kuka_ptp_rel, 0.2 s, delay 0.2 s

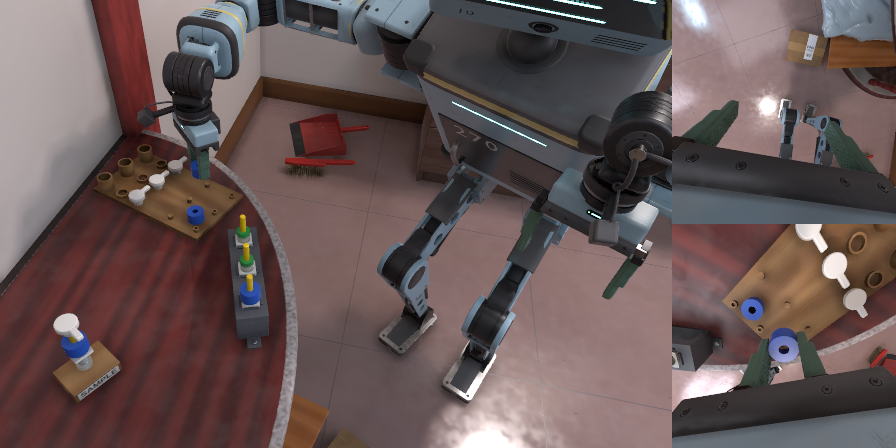R joints 97 85 -65 112 85 -86 43, 441 -475 103, 0 -1 -100, -30 -96 1, 32. L joints 151 53 -83 131 116 -99 81, 380 206 297, 0 0 -100, 0 -100 0, 110. Torso joints 211. Base. Camera 961 229 805, -59 -40 -70, -63 77 9

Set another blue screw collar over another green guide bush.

R: PTP_REL {A1 1.98, A2 -3.08, A3 -0.24, A4 0.54, A5 -0.32, A6 -2.23, A7 -16.89}
R: GRIP(28.4)
